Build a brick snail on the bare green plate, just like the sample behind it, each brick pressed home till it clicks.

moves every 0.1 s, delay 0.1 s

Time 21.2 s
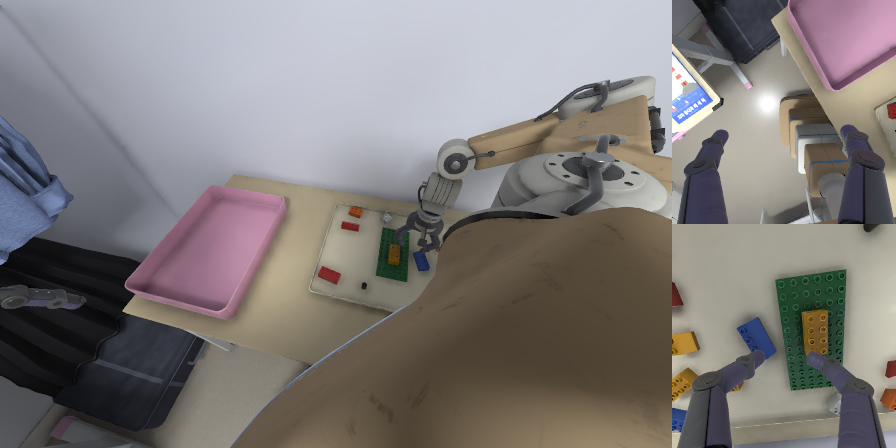C551 R566647342500600500414500550047t500469646i500533647e604542325 L397578262500600500571500570126t500575646i500426647e393502209 E455551

R567498502500533500500e530493459
R568499502500533500500e523495462
R564501502501532500500i500499500e515498471
R561503501501531499500
R549505501500525499500
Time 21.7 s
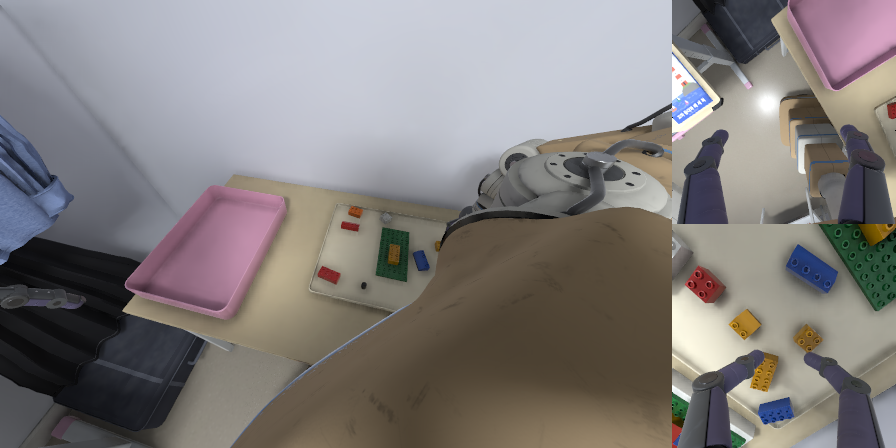C551 R601648344499600500459499591045t500469646i500531646e615540307 L397578263500600500571500570126t500575646i500426647e393502210 E455551

R534506500500516499500
R518504500501508499500
R507501500
R501499499500501500500
hold
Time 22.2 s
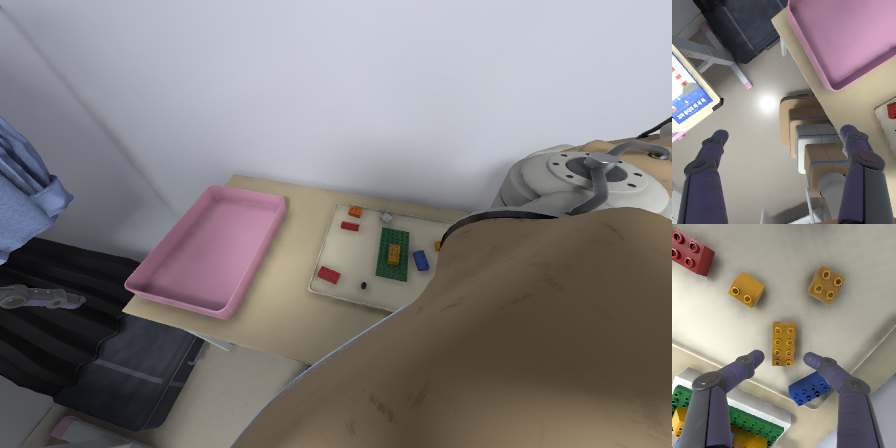C551 R611650344500600500474500597045t500469646i500531646e616540306 L397578263500600500571500570126t500575646i500426647e393502210 E455551

hold
R498505498
R498512498500499500500
R499514499
R499512499t500506500i500495500
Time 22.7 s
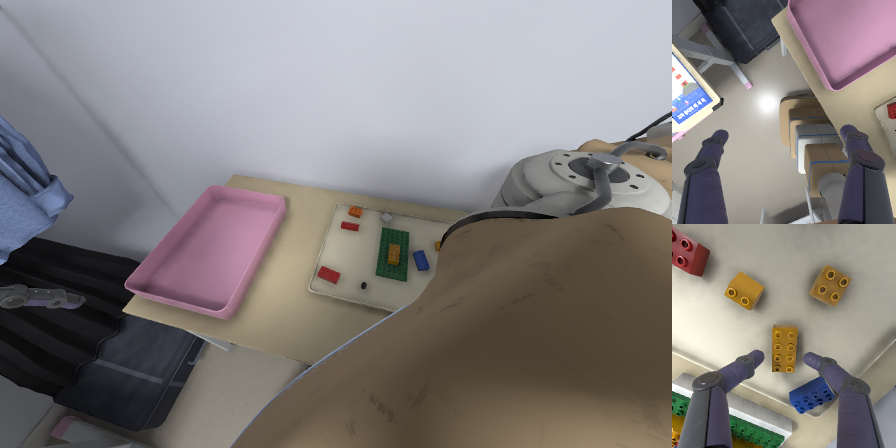C551 R610655344500600500474500596045t500469646i500531646e614543309 L397578263500600500571500570126t500575646i500426647e393502210 E455551

R500508499
R500503499t500506500
R500500499t500506500i500495500
R500499498t500506500
Rt500506500i500496500
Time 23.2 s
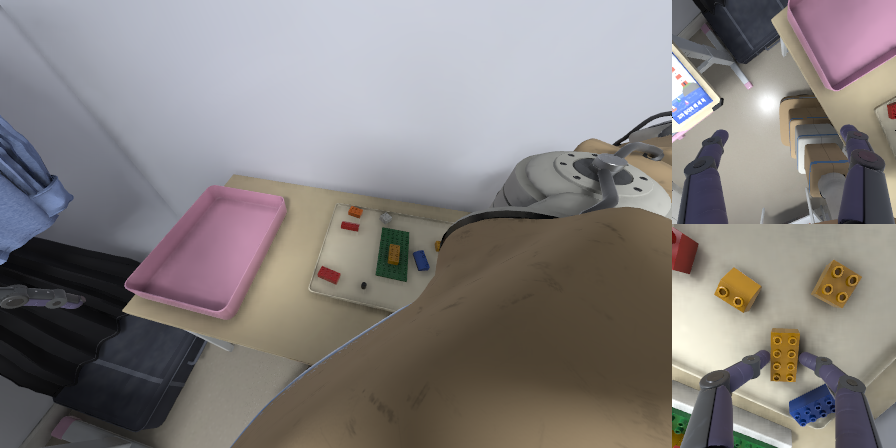C551 R610658344500600500474500596029t500478647i500524647e614544310 L397578263500600500571500570126t500575646i500426647e393502210 E455551

Rt500502499i500499500
Rt500512495i500483494
Rt500522490i500467485
Rt500529485i500458476
Rt500528486i500459478
Ri500459478
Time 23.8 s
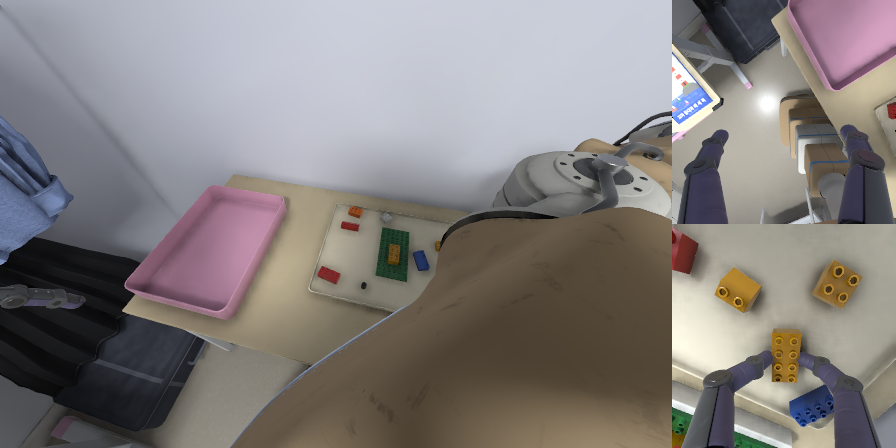C551 R610658344500600500474500596025t500481645i500522646e614544310 L397578263500600500571500570126t500575646i500426647e393502210 E455551

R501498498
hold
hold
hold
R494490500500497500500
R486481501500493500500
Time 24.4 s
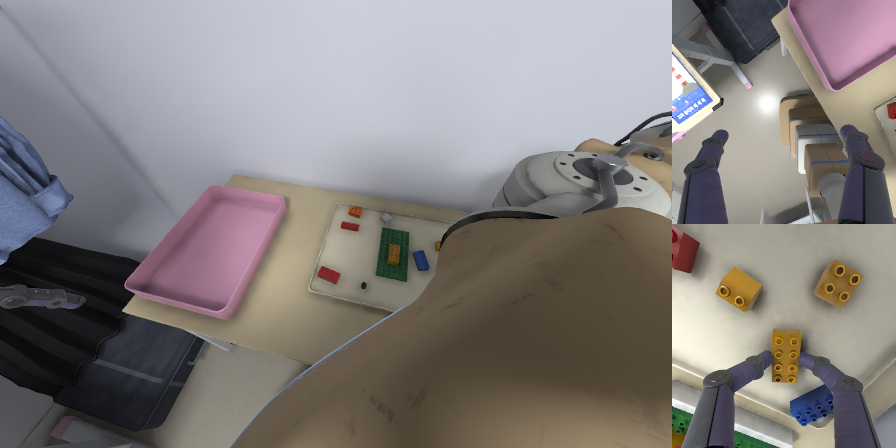C551 R609656344500600500472500596024t500481645i500522646e614543309 L397578263500600500571500570126t500575646i500426647e392502210 E455551

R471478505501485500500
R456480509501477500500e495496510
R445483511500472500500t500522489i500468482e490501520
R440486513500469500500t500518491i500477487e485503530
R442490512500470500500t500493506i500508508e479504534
